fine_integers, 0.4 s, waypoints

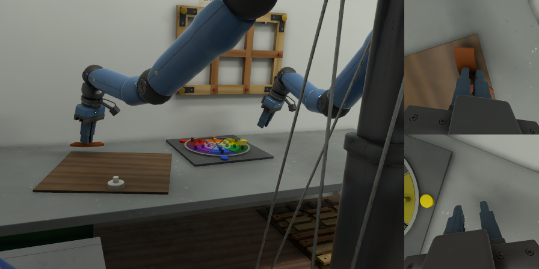R 706 -213 80, 32 21 -92, 54 -84 0, 28. L 667 502 64, 15 15 -98, 71 -70 0, 10. Base. Camera -574 552 409, 90 -35 -26, -35 -94 4
70551,-21294,7995,-28539,-8405,-5700,2809,66670,50174,6357,-28106,-11694,-2963,1012,0,0,0

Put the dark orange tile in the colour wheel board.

70553,-21307,7996,-28544,-8405,-5699,2808,65777,48223,7792,-29379,-8673,-3108,29,-5,-1,-3
